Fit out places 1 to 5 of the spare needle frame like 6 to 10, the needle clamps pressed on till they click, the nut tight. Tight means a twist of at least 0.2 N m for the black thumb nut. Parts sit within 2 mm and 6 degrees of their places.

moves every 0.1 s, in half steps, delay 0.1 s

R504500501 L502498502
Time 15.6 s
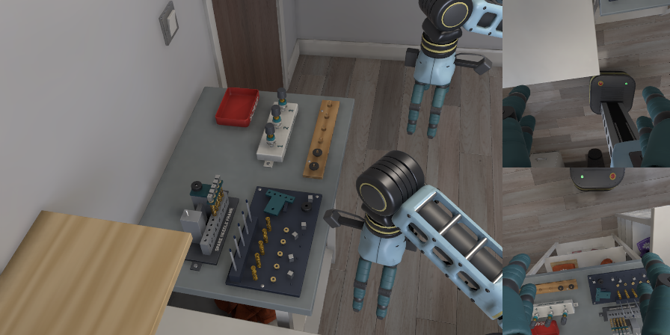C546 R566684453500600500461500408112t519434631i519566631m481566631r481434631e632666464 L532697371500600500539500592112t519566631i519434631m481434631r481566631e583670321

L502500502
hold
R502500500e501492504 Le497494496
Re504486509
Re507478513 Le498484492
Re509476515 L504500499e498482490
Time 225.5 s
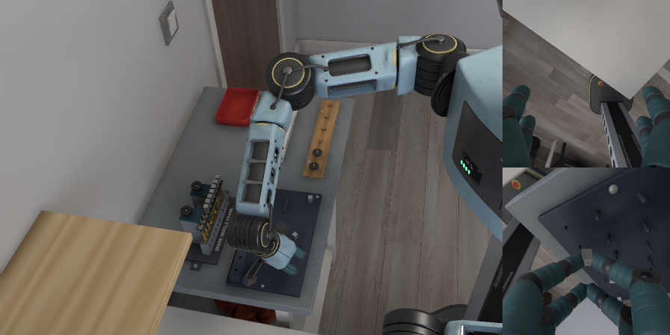C546 R492754420530590532427500569004t519492629i519511630m481505630r481496630e501671465 L528697314500600500464500593112t519566631i519434631m481434631r481566631e602626299

R454466527500592500500
R452468528500594500500
R452468528502594500500
R452466526502594500500e509486545
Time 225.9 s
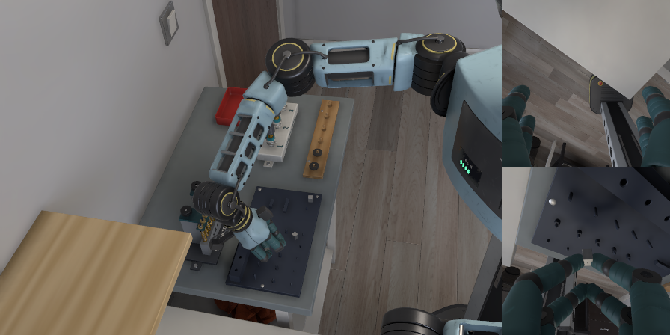C546 R484748424543590510476500597004t519492629i519511630m481505630r481496630e502670475 L528697314500600500464500593112t519566631i519434631m481434631r481566631e602626299

R450466526500594500500e512486549
R448468527500594500500
R446468527500594500500
R447468529500592500500
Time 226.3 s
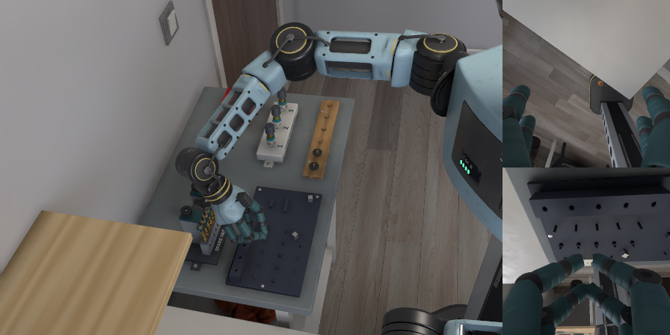C546 R474742428541590485535500594004t519492629i519511630m481505630r481496630e505668484 L528697314500600500464500593112t519566631i519434631m481434631r481566631e602626299

R447466529500592500500
R447466529500594500500
R444468527500594500500
R443472530500594502500
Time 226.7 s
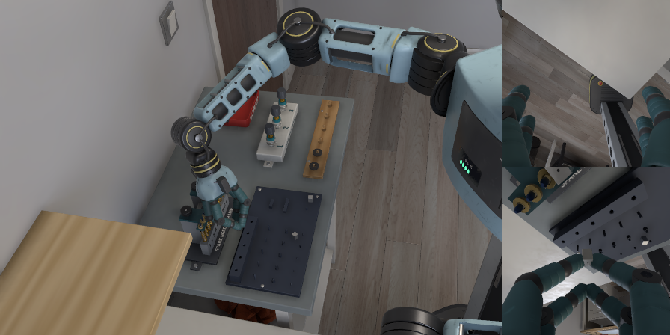C546 R464736432526590464581500559004t519492629i519511630m481505630r481496630e509666494 L528697314500600500464500593112t519566631i519434631m481434631r481566631e602626299

R439480530500594502500e521484533
R439490530500592500500t500521488i500463473
R440496528500586500500
R448500525500574500500
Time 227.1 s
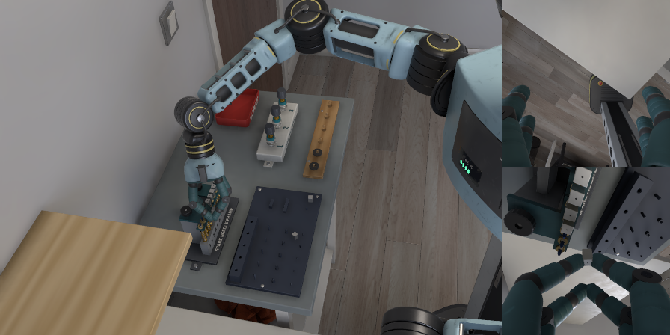C546 R452733437502590456600500504004t519492629i519511630m481505630r481496630e513664501 L528697314500600500464500593112t519566631i519434631m481434631r481566631e602626299

R467502517500548502500
R487500507500524502500
hold
hold
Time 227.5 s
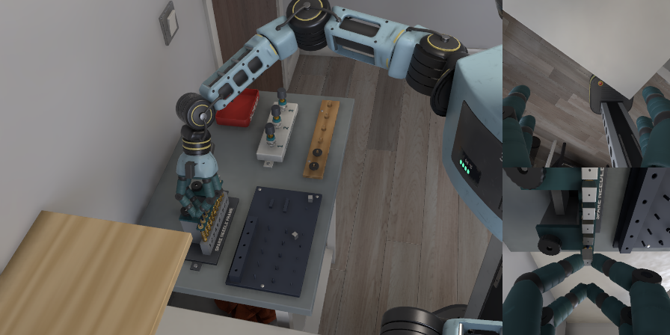C546 R446734440490590457597500476004t519492629i519511630m481505630r481496630e514663503 L528697314500600500464500593112t519566631i519434631m481434631r481566631e602626299

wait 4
R504498499
hold
R504498499
hold
hold
R502506498
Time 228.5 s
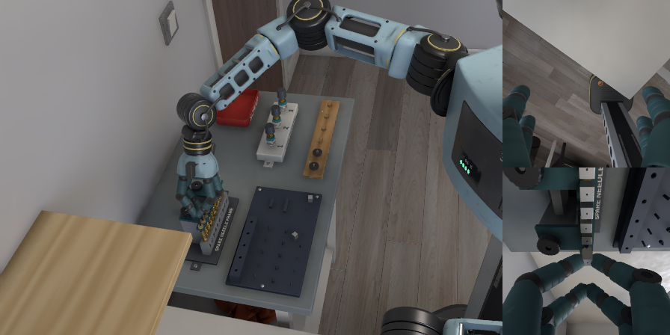C546 R446734440489590457597500476004t519492629i519511630m481505630r481496630e514663503 L528697314500600500464500593112t519566631i519434631m481434631r481566631e602626299

R501514496
R501518496
R502516498
R502516500
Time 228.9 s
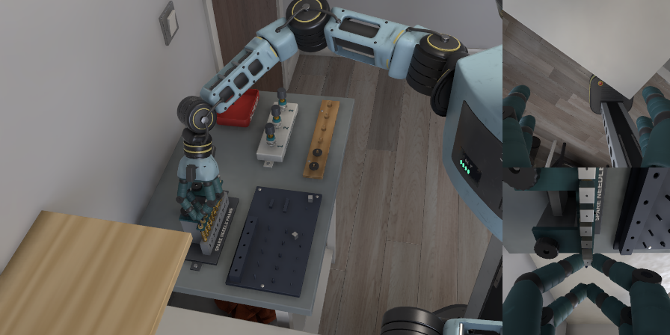C546 R446736439490590457597500476004t519492629i519511630m481505630r481496630e514664502 L528697314500600500464500593112t519566631i519434631m481434631r481566631e602626299

R502516502
R502514502
R502514502
R502514500
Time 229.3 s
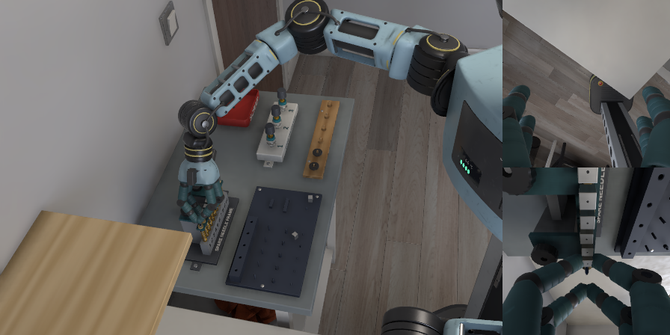C546 R446738439489590457597500476004t518492629i519511630m481505630r481496630e513665502 L528697314500600500464500593112t519566631i519434631m481434631r481566631e602626299

hold
hold
R502508502
R502500502
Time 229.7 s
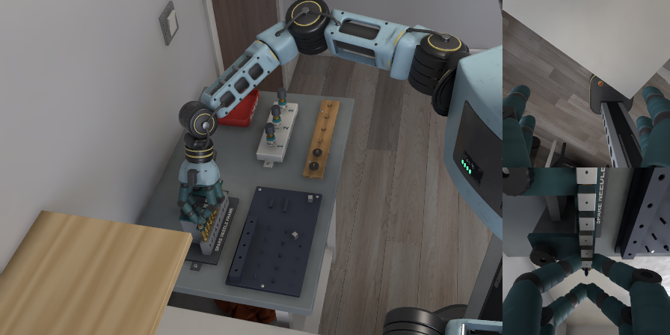C546 R446739439489590458597500476004t518491630i519510630m481505630r481496630e513665501 L528697314500600500464500593112t519566631i519434631m481434631r481566631e602626299

R502490502
R502480502
R502474500
R504476499
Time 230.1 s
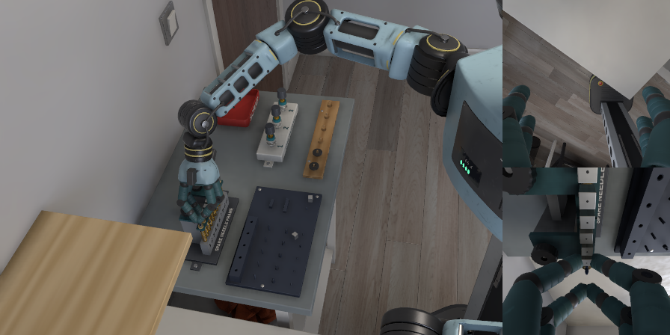C546 R446738439490590458597500476004t519491630i519510630m481505630r481496630e513664502 L528697314500600500464500593112t519566631i519434631m481434631r481566631e602626299

R504486499
hold
hold
hold
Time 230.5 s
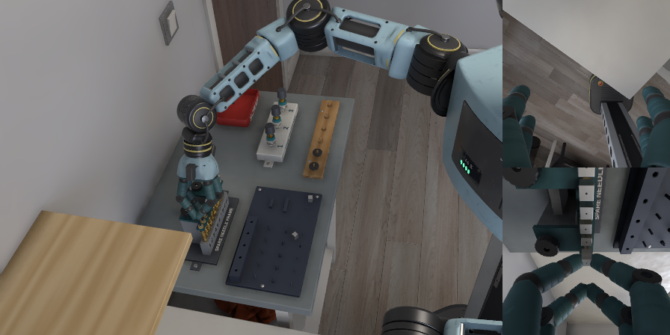C546 R446735439489590458597500476004t519491630i519510630m481505630r481496630e514664503 L528697314500600500464500593112t519566631i519434631m481434631r481566631e602626299

hold
R504506501t500520490i500467477m500468477r500532476
R504512501t500515493i500472483m500474483r500526483
R504518499t500512495i500477487m500478487r500522487
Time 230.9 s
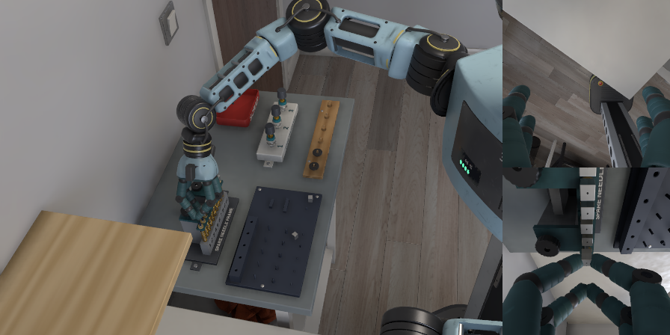C546 R446735439489590457597500476004t519491630i519510630m481505630r481496630e514664503 L528697314500600500464500593112t519566631i519434631m481434631r481566631e602626299

R504518499t500510496i500480490m500481490r500519489
Rt500509497i500483492m500483492r500517491
Rt500508497i500485492m500485492r500515492
Rt500507497i500486493m500486493r500514493
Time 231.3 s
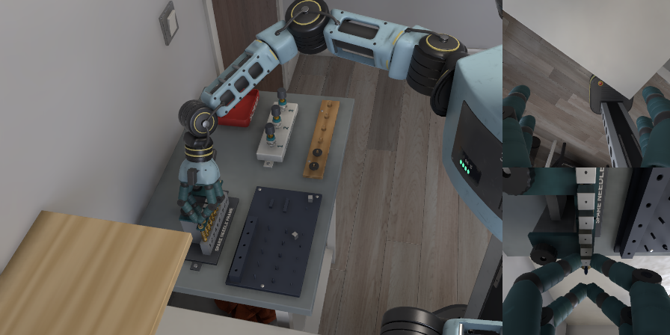C546 R446738439489590457597500476005t519489631i519510630m481506631r481495630e514665502 L528697314500600500464500593112t519566631i519434631m481434631r481566631e602626299

Ri500487494m500487493r500513493
Rt500507498i500488495m500488494r500513494
R502500500t500506498r500512494
Ri500489495
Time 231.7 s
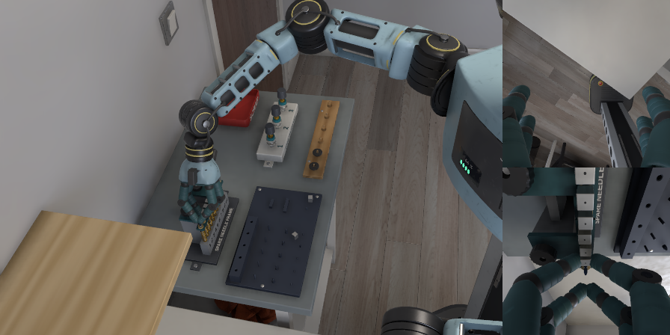C546 R446738439489590458597500476006t518489631i519510630m481506631r481495631e514665502 L528697314500600500464500593112t519566631i519434631m481434631r481566631e602626299

Rt500505498i500492497m500491496r500509496
Rt500502500i500497499m500497499r500503499
R502498500t500499500i500501500m500501500r500499500
Rt500497500i500503500m500503500r500497500
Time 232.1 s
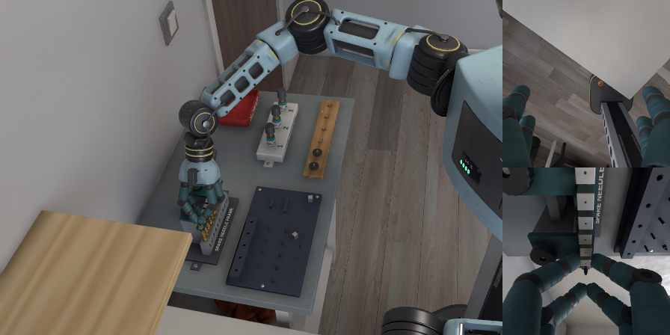C546 R446738439489590458597500476007t518488631i519511630m481507631r481494631e514665502 L528697314500600500464500593112t519566631i519434631m481434631r481566631e602626299

R502496500t500495500i500505500m500505500r500495500
Rt500494500i500507500m500508500r500491500
R504492499t500498500i500503501
R504482499i500500501
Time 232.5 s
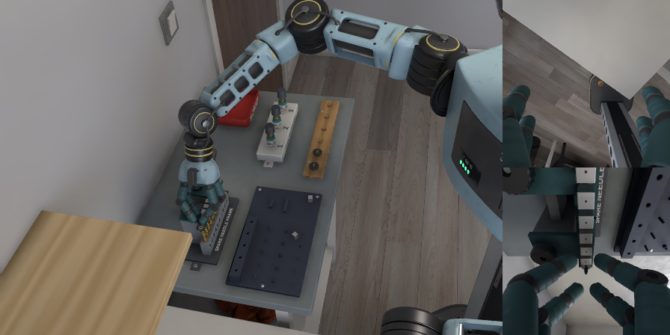C546 R446738439489590458597500476018t518483631i519517630m481513631r481488631e514665502 L528697314500600500464500593112t519566631i519434631m481434631r481566631e602626299

R507468503
R529460511i500499500
R555462522500498500500m500501500
R586482534500496500500
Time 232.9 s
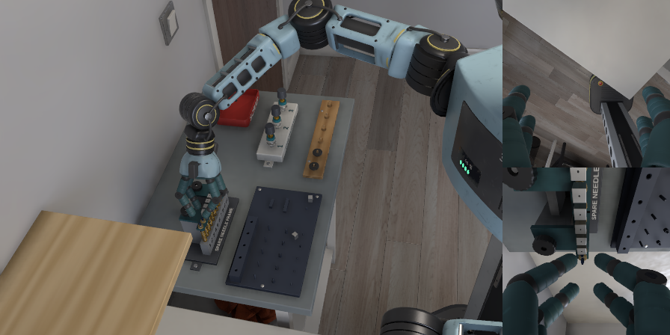C546 R449733440489590458597500476017t518483631i519516631m481516631r481484631e515663504 L528697314500600500464500593112t519566631i519434631m481434631r481566631e602626299

R605510545500494500500
R616534549500494498500
R618548548500494498500
R617552546500494498500
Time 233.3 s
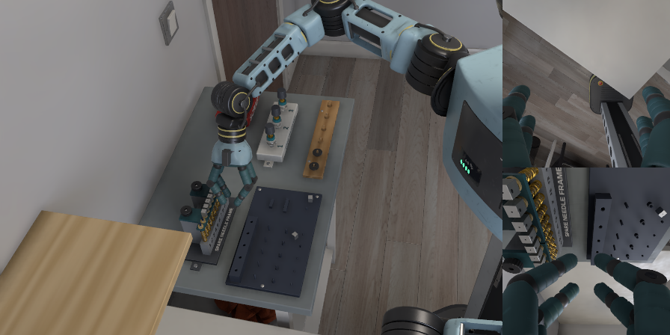C546 R467735448490590457598501479016t518483631i519516631m481516631r481484631e528665517 L528697314500600500464500593112t519566631i519434631m481434631r481566631e602626299

R615552547500492498500
R617552546
R617552546500494498500
R615552547500494498500
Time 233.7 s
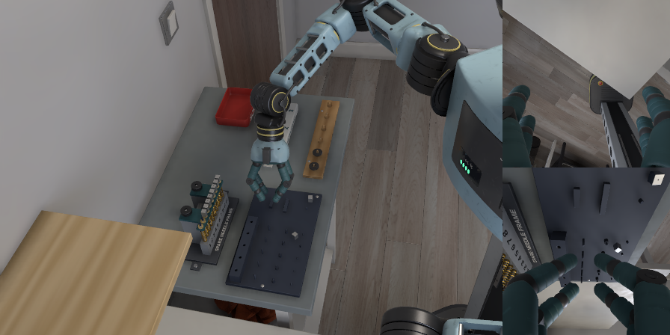C546 R487744457492590457598501482016t518483631i519516631m481516631r481484631e545670527 L528697314500600500464500593112t519566631i519434631m481434631r481566631e602626299

R609552546500494498500
R586552534
R560548523500496500500
R531532510
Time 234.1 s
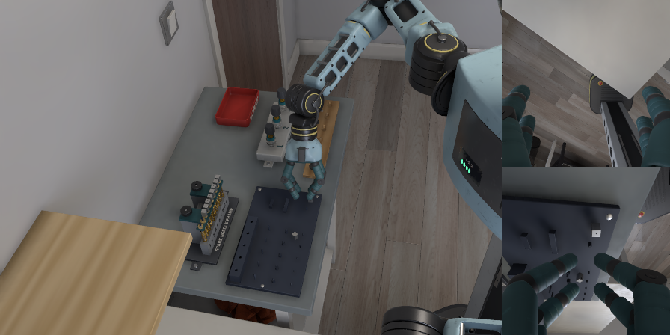C546 R505754464493590456599500485016t518483631i519516631m481516631r481484631e561671531 L528697314500600500464500593112t519566631i519434631m481434631r481566631e602626299

hold
hold
hold
hold
R502510502
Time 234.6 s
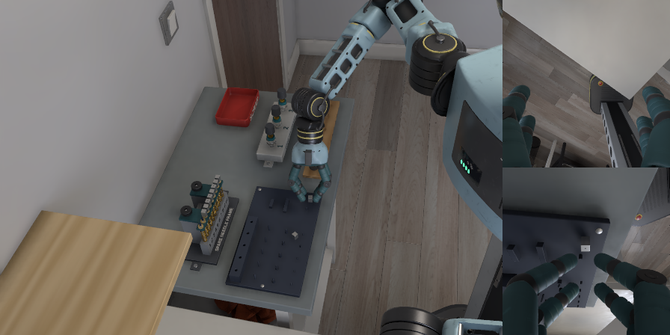C546 R507757465493590456599500486016t518483631i519516631m481516631r481484631e563671531 L528697314500600500464500593112t519566631i519434631m481434631r481566631e601626299

R502522502e475492497
R502528500
R502524500
R500514500
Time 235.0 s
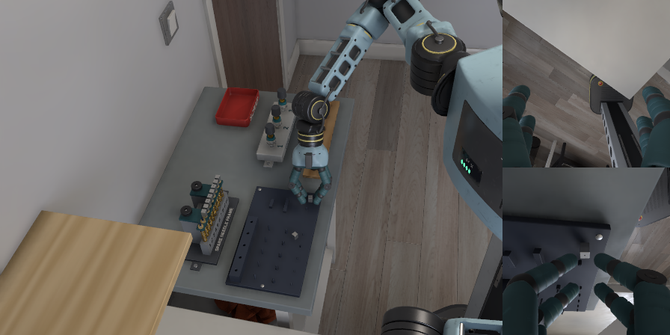C546 R507760465494590456599500486016t518483631i519516631m481516631r481484631e560670531 L528697314500600500464500593112t519566631i519434631m481434631r481566631e601626299

hold
hold
hold
hold
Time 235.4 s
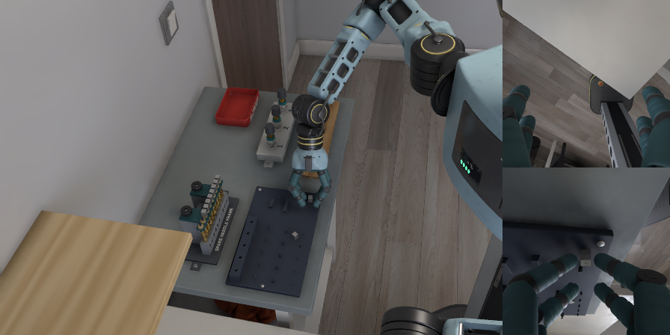C546 R507762465494590456599500486016t518483631i519516631m481516631r481484631e559670531 L528697314500600500464500593112t519566631i519434631m481434631r481566631e602626299

R502500500
hold
Rt500505500i500495500m500495500r500506500
hold
Rt500505500m500495500r500506500
Rt500505500i500495500m500495500r500506500
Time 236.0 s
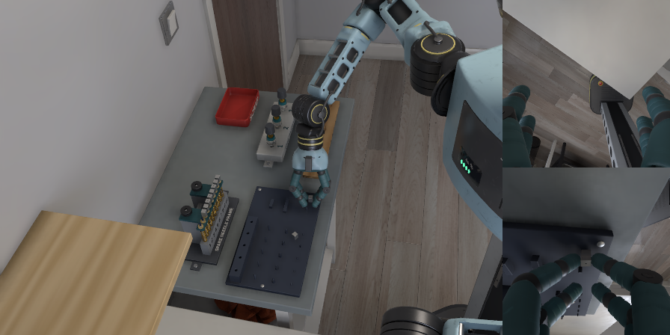C546 R507762465494590456599500486009t518487631i519512631m481513631r481488631e558670531 L528697314500600500464500593112t519566631i519434631m481434631r481566631e602626299

Rt500500499i500501500m500495500r500506500
Rm500495500r500505500
Rt500499500m500495500
Rt500511496i500484493m500487493r500514492
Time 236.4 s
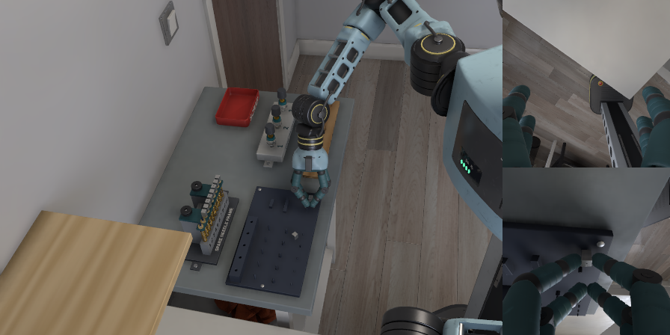C546 R507762465494590456599500486010t518488631i519513631m481508631r481494632e558670531 L528697314500600500464500593112t519566631i519434631m481434631r481566631e602626299

Rt500521491i500470484m500474483r500527482
Rt500526484i500462473m500465472r500536471
R502490500t500525485i500463474
R502476500i500463474m500467474
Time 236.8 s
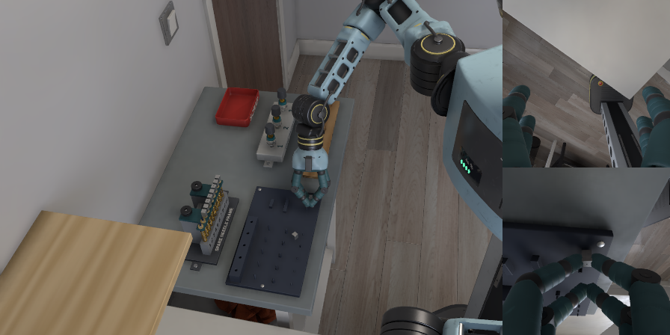C546 R507762465494590456599500486004t518491630i519511631m481505630r481496630e558670531 L528697314500600500464500593112t519566631i519434631m481434631r481566631e602626299

R488460492
R468448482500502500500
R438446467
R414446456500504500500
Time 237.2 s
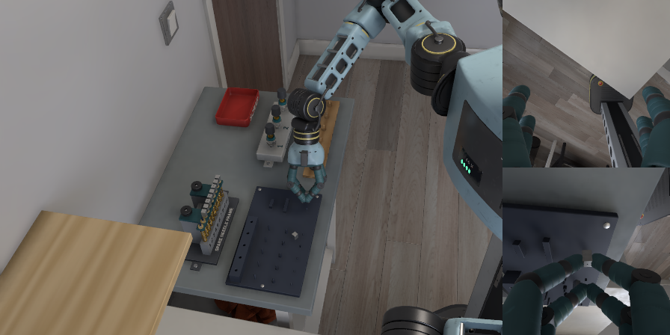C546 R503755463493590456599500485004t518491630i519511631m481505630r481496630e559670531 L528697314500600500464500593112t519566631i519434631m481434631r481566631e602626299

R398448447500504500500
R391448444500506500500
R391448444500506500500
R393448444500506502500
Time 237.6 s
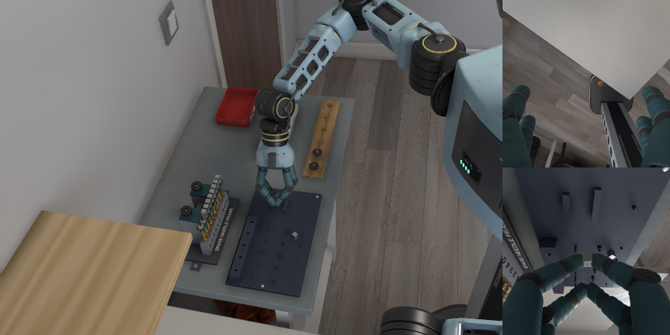C546 R485746454493590457599499483004t518491630i519511631m481505630r481496630e544670527 L528697314500600500464500593112t519566631i519434631m481434631r481566631e601626299

R393448444500506502500e408486447
R393448444500506502500e412484438
R391454446498506502500e417484433
R395466451500506502500e423490428
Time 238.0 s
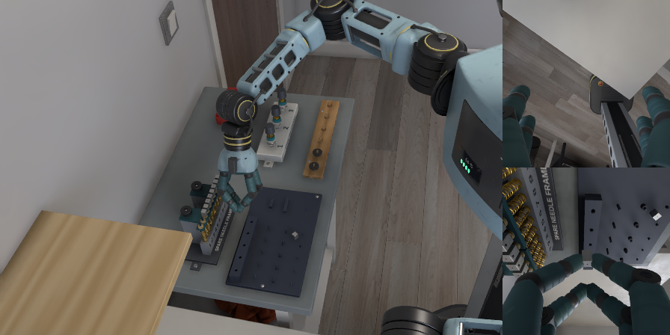C546 R465737444492590457598499480004t518491630i519511631m481505630r481496630e528668517 L528697314500600500464500593112t519566631i519434631m481434631r481566631e602626299

R402480460500506502500e435492427
R417492472
R442500483
R470502494
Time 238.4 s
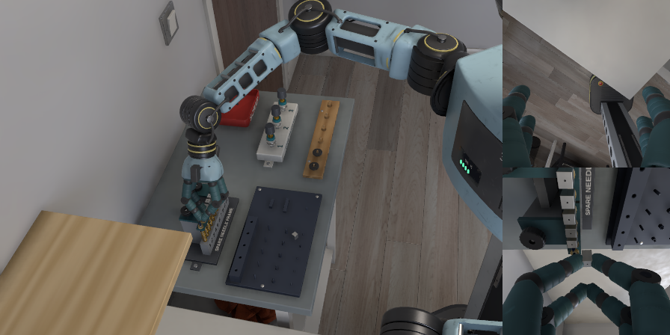C546 R448733437491590457597499477004t518491630i519511631m481505630r481496630e515666504 L528697314500600500464500593112t519566631i519434631m481434631r481566631e602626299

R492502500500502502500
R500500502
R502500502500502502500
Rt500523486i500462473r500534473
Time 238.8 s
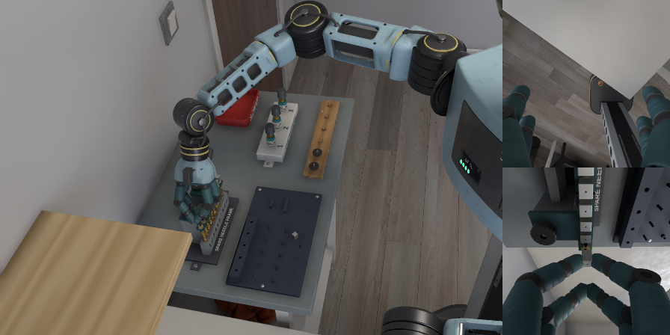C546 R445734436490590457597499476004t518491630i519511631m481505630r481496630e513667501 L528697314500600500464500593112t519566631i519434631m481434631r481566631e602626299

hold
hold
R502506502
R502514502
R502520502
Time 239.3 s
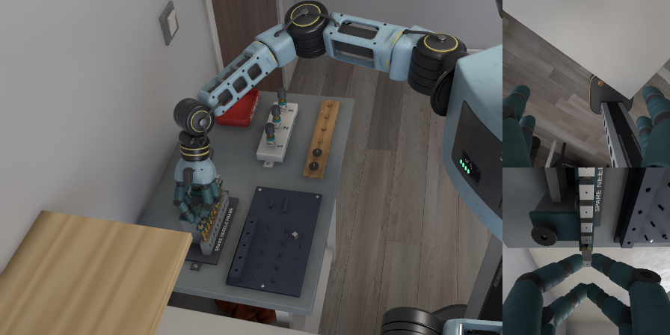C546 R445734436489590458597500476004t518491630i519511631m481505630r481496630e513667501 L528697314500600500464500593112t519566631i519434631m481434631r481566631e602626299

R502520502
R502518502
R502516500
R502514500
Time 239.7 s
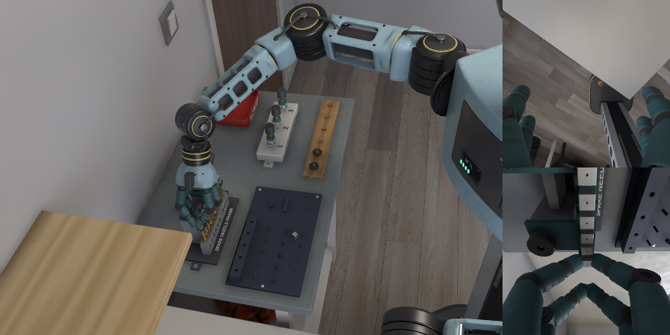C546 R445738436490590457597500476004t518491630i519511631m481505630r481496630e513668501 L528697314500600500464500593112t519566631i519434631m481434631r481566631e602626299

R502516502
hold
hold
hold
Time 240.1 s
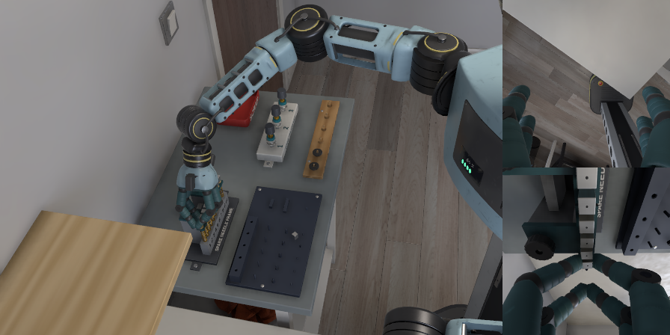C546 R445739436489590457597500476003t518491629i519511631m481505630r481496630e512669500 L529697314500600500464500593112t519566631i519434631m481434631r481566631e602626299

hold
R502502502
R502490502
R502482500
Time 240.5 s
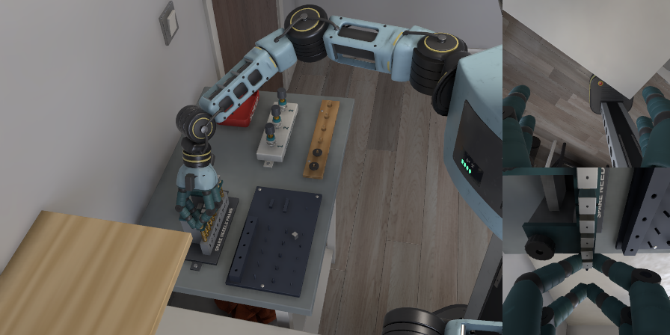C546 R445739436489590458597500476004t518491629i519511631m481505630r481496630e512669500 L528697314500600500464500593112t519566631i519434631m481434631r481566631e601626299

R502474500
hold
R504486501
hold
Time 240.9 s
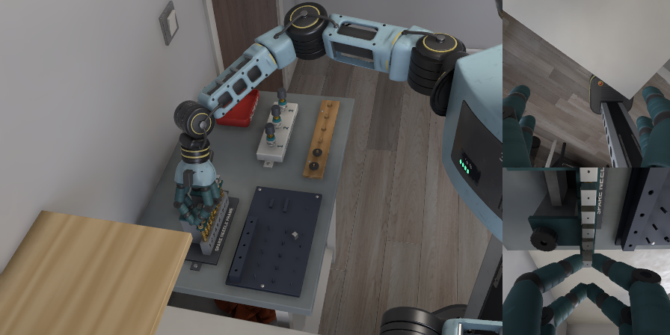C546 R445735436489590458597500476004t518491629i519511631m481505630r481496630e513667501 L528697314500600500464500593112t519566631i519434631m481434631r481566631e602626299

hold
hold
R502506500t501520489i499464475m500469477r500532476
R504512499t501516493i499470482m500475484r500526483
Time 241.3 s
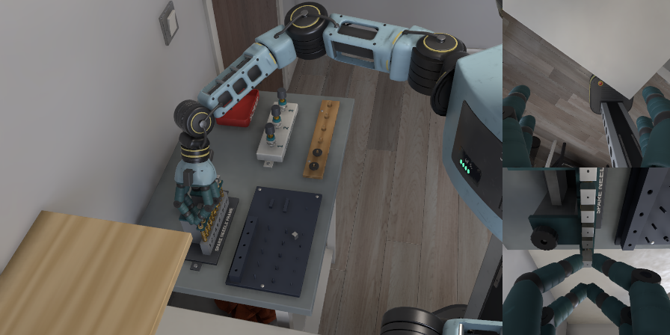C546 R445735436489590457597500476004t518491629i519511631m481505630r481496630e513667501 L528697314500600500464500593112t519566631i519434631m481434631r481566631e602626299

R504516499t500513495i499474486m500479488r500522487
R504516499t500511496i499478489m500483490r500519489
Rt500510496i499480491m500485492r500516491
R502506502t500510496i499483492m500486493r500514492
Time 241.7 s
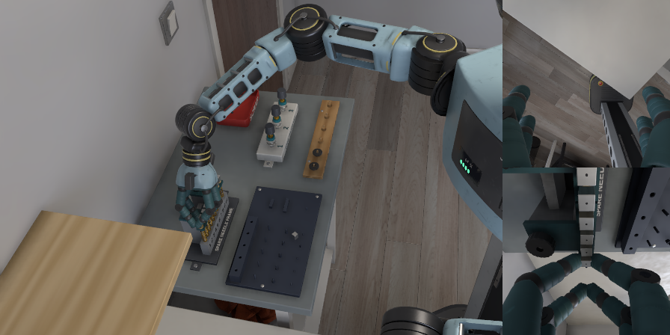C546 R445738436490590457597500476005t519490631i519510631m481506630r481496631e513668501 L528697314500600500464500593112t519566631i519434631m481434631r481566631e602626299

R502502502t500509497i499484493m500487494r500513493
Ri499485493m500488494r500512494
Rt500508497i499486493m500489494
Rt500506498i500489496m500492496r500509496
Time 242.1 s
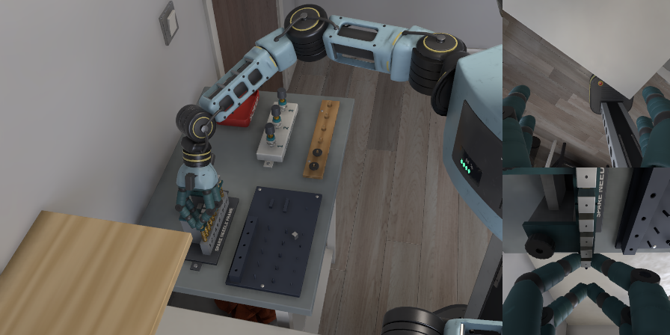C546 R445738436489590458597500476005t519489631i519511631m481506631r481495631e513669501 L528697314500600500464500593112t519566631i519434631m481434631r481566631e602626299

R502500500t500502499i500496499m500497499r500503499
Rt500499500i500501500m500501500r500499500
R504498499t500497500i500503500m500503500r500497500
Rt500495500i500505500m500505500r500495500
R502496502t500494500i500506500m500507500r500491500
R502492502t500497500i500503500m500506500r500492500
